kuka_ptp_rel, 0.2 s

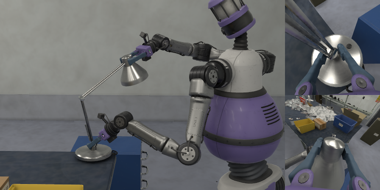R joints 96 -24 -74 66 -103 36 16, 389 395 1185, 13 93 -35, 99 -15 -5, 52. L joints -11 21 34 113 -156 63 3, 432 575 811, 69 31 -65, 41 -91 0, 30. Torso joints 204. Camera -881 1511 1468, 70 -67 -26, -69 -72 0

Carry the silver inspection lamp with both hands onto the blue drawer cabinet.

R: PTP_REL {A1 0.53, A2 0.08, A3 0.60, A4 -0.06, A5 0.47, A6 0.53, A7 -0.22}
R: GRIP(42.4)
L: PTP_REL {A1 0.14, A2 0.23, A3 0.10, A4 0.89, A5 -0.01, A6 1.06, A7 0.40}
L: GRIP(0.0)
